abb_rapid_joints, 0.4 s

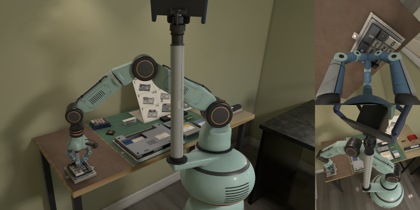R joints -77 51 77 -10 51 -27, 112 595 887, 0 0 -100, -35 94 0, 0, tips 0 -7 134, 7 4 134, -7 4 133. Torso joints 283. Base. Camera -958 622 1617, 86 -32 -39, -33 -94 3
MoveAbsJ [-77.4,50.6,77.2,-9.7,50.9,-27.1], vmax, fine, tool0;
g_MoveTo 0.0;
Set_thumb [0.0,-6.8,133.9];
Set_index [6.8,4.4,133.9];
Set_middle [-6.9,4.1,133.5];
Set_torso [282.7];
Set_base [0.0,0.0,0.0];

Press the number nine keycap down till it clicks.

MoveAbsJ [-77.5,51.0,76.9,-9.9,51.0,-29.6], vmax, fine, tool0;
g_MoveTo 12.2;
Set_thumb [0.0,11.4,118.7];
Set_index [-15.3,-8.4,111.8];
Set_middle [13.7,-8.0,112.2];
